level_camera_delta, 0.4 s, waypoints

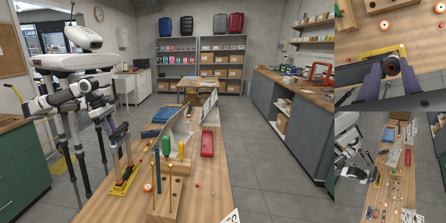R -263 353 709, 32 94 -7, -23 0 -97, 30. Base. Camera 685, -1 35 94, 100 3 0

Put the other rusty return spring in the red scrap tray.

R502499498500500500470 B500500500
